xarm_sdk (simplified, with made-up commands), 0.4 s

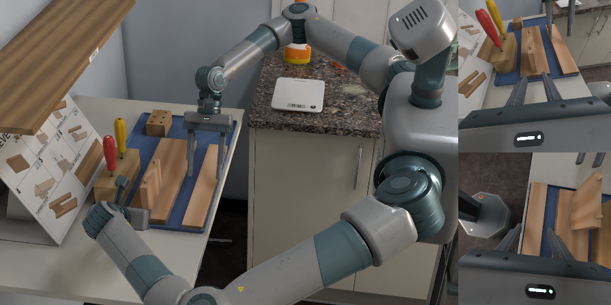R 579 -163 65, -2 47 -88, 100 4 0, 69. L 695 59 83, 3 -82 -57, -100 -4 0, 40. Base. Camera 201 1258 1136, 17 -81 -56, -98 -21 0
right.set_servo_cartesian([579.3, -162.8, 64.6, 180.0, -28.1, 92.3])
right.set_gripper_position(457)
left.set_servo_cartesian([694.8, 58.9, 83.1, 179.8, -54.9, -87.3])
left.set_gripper_position(263)
base.move(0.0, 0.0, 0.0)

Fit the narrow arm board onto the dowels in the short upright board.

right.set_servo_cartesian([578.9, -163.5, 61.9, 180.0, -28.0, 92.5])
left.set_servo_cartesian([695.0, 58.9, 84.0, 179.8, -55.0, -87.4])
base.move(0.0, 0.2, 0.0)
